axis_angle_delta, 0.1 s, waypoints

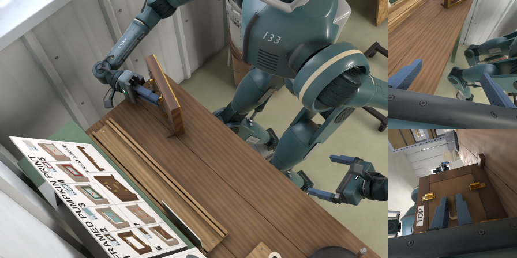R 400 -130 83, -46 89 0, 0 0 -100, 15. L 124 343 105, 38 -74 -56, -91 -41 -7, 110. Base. Camera 574 649 1307, -16 -45 -88, -87 49 -9

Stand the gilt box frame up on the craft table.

right position: 0.0 0.0 0.1; rotation: 0.83 0.51 0.22 0.1; gripper: 3.4
left position: 0.1 0.1 0.0; rotation: -0.33 -0.22 -0.92 0.2
base: 0.0 0.0 0.0
